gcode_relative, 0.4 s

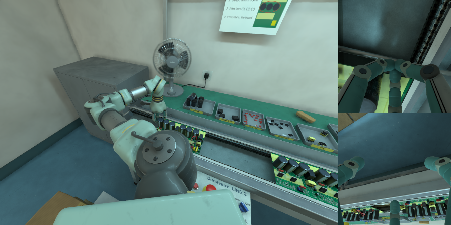R 472 -25 127, 32 22 -92, -13 97 19, 100, tips 0 -58 147, 50 29 147, -50 29 147. L 15 692 76, 0 0 -100, -25 97 0, 0, tips 0 8 146, 7 -4 146, -6 -3 146. Base. Head 84 38. Camera 11 108 607, 9 77 -63, 99 -10 2

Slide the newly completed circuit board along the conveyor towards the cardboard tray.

T1 G91 G1 X0.0 Y0.0 Z0.0 A0.0 B0.0 C0.0 S100.5
T2 G91 G1 X8.7 Y-5.2 Z-0.1 A0.0 B0.0 C0.0 S0.3
